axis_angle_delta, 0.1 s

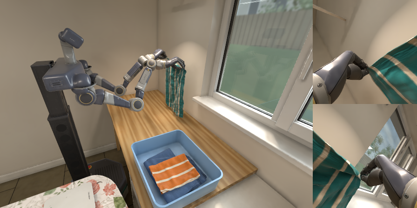R 758 -154 1286, 78 -23 -58, 56 -16 82, 0, tips 12 38 124, 20 50 126, 5 52 126, -13 47 121, -28 49 109. L 761 127 1319, 83 34 -44, -46 -3 -89, 0, tips 15 -43 124, 22 -53 126, 5 -46 124, -12 -47 122, -27 -49 109. Base. Camera 133 -1053 1542, 37 81 -46, 91 -42 0

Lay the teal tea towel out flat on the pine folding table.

right position: 2.4 0.0 -0.2; rotation: -0.17 -0.99 -0.03 2.0; thumb: 0.7 2.9 -1.3; index: -0.1 -1.9 -0.9; middle: 0.0 -0.9 -0.5; ring: 0.0 0.0 0.0; little: 0.0 0.0 0.0
left position: 2.5 0.0 0.2; rotation: 0.09 -0.96 -0.25 2.1; thumb: 0.4 -2.9 -1.5; index: -0.2 2.0 -0.9; middle: -0.1 0.6 -0.3; little: 0.0 -0.1 0.0
base: 0.0 0.0 0.0
